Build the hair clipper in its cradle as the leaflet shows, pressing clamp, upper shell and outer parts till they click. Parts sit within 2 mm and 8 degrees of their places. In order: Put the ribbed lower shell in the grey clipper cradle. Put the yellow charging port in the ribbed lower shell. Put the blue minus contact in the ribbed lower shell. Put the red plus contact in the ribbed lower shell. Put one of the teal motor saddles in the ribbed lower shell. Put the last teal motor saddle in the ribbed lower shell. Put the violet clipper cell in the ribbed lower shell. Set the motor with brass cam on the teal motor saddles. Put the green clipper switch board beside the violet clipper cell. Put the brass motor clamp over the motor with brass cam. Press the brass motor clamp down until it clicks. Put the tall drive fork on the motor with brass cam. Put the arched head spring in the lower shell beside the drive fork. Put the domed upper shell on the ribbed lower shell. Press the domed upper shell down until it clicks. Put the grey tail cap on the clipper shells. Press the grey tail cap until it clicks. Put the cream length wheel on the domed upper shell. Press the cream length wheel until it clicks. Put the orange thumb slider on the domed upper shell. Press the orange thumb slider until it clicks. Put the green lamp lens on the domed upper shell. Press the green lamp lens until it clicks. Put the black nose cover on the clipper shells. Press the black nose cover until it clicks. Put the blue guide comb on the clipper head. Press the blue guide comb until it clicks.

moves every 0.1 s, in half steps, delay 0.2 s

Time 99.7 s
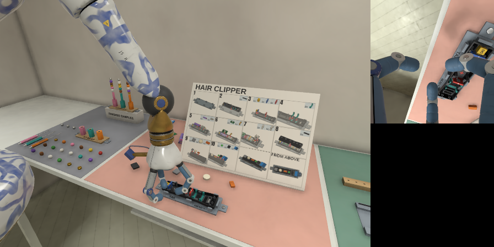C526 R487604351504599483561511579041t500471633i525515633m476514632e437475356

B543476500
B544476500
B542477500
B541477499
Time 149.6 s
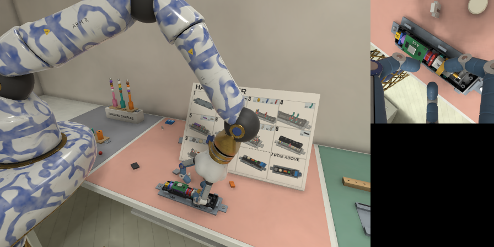C526 R503607358460589520578545456039t500472632i523514632m476514632e480489368

R501502503494500487500t500503500i498498500m502499500
R501504503488502473500t500505500i496497500m504498500
R499502502485502468500
R502502501483500467500t500504500i496498500m504497500
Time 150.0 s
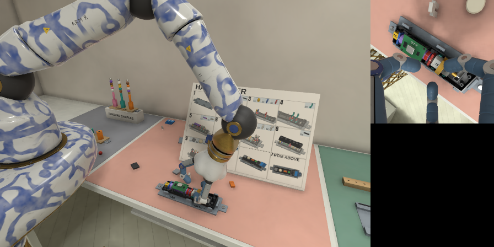C526 R503607359463591519579541455038t500473632i523513632m476514632e479488369

R502504501483500469500i496498500m504497500
R501504503484500470500t500503500i496498500m504497500
R501504503487500475500t500503500i496498500m504498500
R502504501492500481500t500503500i496498500m504498500
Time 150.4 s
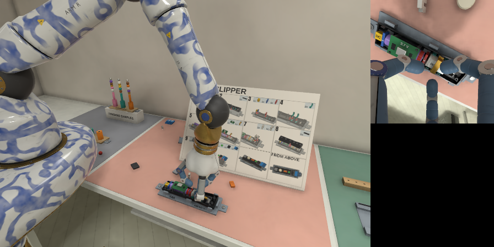C526 R504609359488599506586513451026t500479632i518510633m482510632e473479373

R502504501495500490500t500504500i496498500m504498500
R504504499t500504500i496497500m504498500
R504508499t500504500i496497500m504498500
R502512501t500504500i496497500m504498500
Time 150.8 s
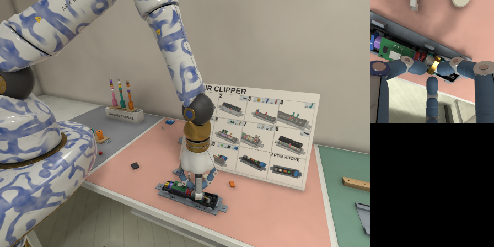C526 R505610358500600500587500451016t500483633i513508633m486508633e470475375

R500516500t500504500i495498500m504497500
R498520499t500504500i495498500m504497500
R498522499t500505500i496498501m503498501
R497528501t500505500m503499501
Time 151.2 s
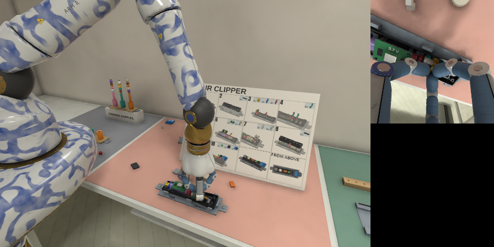C526 R506612358500600500587500451004t500488633i508504631m491505631e471477375

R497530501t500499501i497499502m503499502
R497534501
hold
Rt500499501
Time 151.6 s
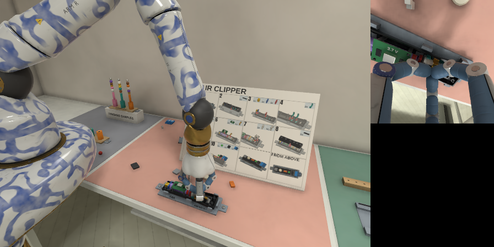C526 R506612358501600500587500451001t500490632i506503631m492504631e472478374

Rm500501502
Rt500502499i497500499m503500499
Rm503500500
hold
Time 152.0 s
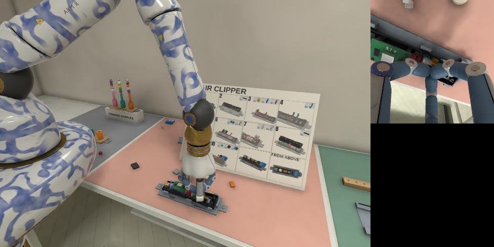C526 R506613358501600500587499451002t500488631i506502630m492503629e472478374

hold
R497526503
R497510503t500500501i499501502m501500502
R497492503t500495503i506504504m496503504
R496476505500492500500t500489503i512508504m490506504
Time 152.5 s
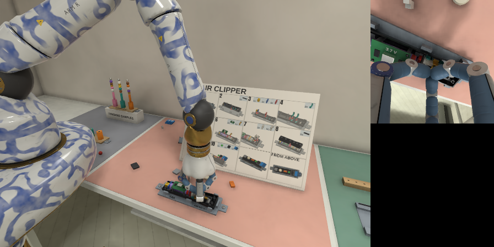C526 R506613358500600500587500451002t500489630i506502628m492504628e472478374

R497462510500484500500t500489502i513508503m489507503
R496466518500466500500
R496480526500448500500
R494490532500436500500
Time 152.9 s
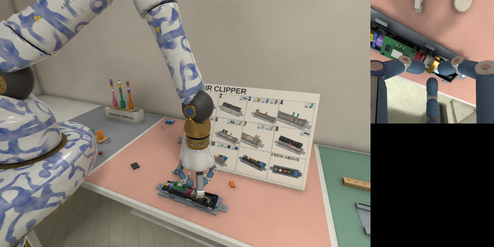C526 R505607360500600500591500458024t500479633i517510632m483510632e469474375

R495494536500432500500
R495496536500430500500
R495498536500428500500e494498506
R493500536500428500500
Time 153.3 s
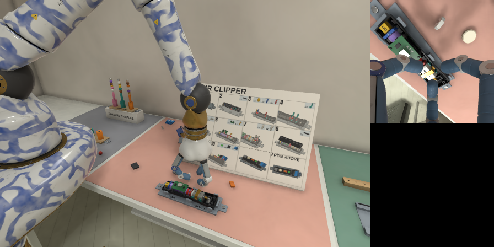C526 R504605367500600500600500504030t500477633i519511633m480512633e466471375

R493500536500430500500
R495496534500432500500
R496494532500438500500
R495494528500448500500
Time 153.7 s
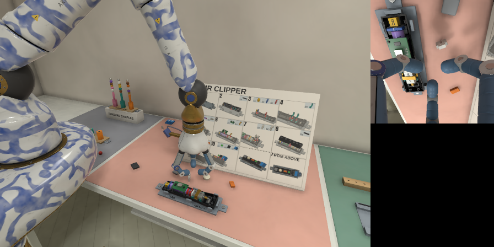C526 R503605374500600500584500555030t500477633i520511633m480512633e465470376

R495498522500458500500
R498510514500472500500
R499520508500484500500
R499516504
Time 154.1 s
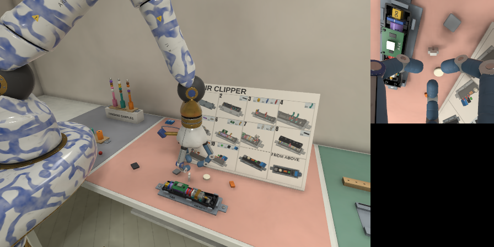C526 R502604380500600500558500581030t500477633i520511633m480512633e464469376

hold
hold
hold
R503514497500510500500
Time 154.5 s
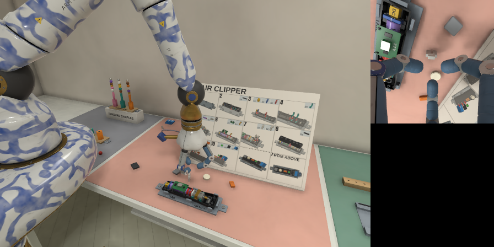C526 R502607380500600500554500584030t500477633i520511633m480512633e466471376

R504530495500520500500
R504534495500516500500
R501528498
R500522500
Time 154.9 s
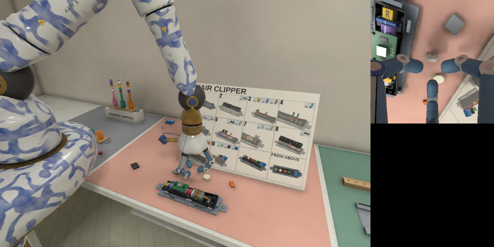C526 R502611380500600500562500579030t500477633i520511633m480512633e467474377

R500514500
R500506500
hold
hold
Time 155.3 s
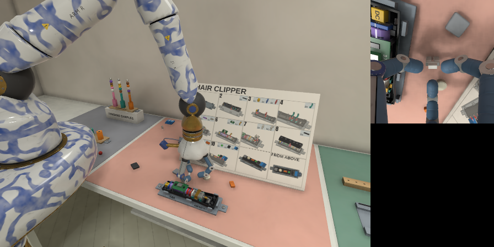C526 R502615380500600500562500578030t500477633i520511633m480512633e470477377

Rt500506500i495498500m504497500
hold
Rt500505500i496497500m504497500
Rt500501499i498498499m502499499
Rt500502498i497497497m503499498
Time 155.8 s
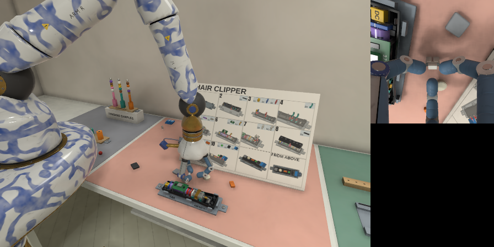C526 R502615380500600500562500578022t500481633i516510633m483509633e470477377

hold
R500498500t500503498i496496497m503498498
R500494500
R501480498
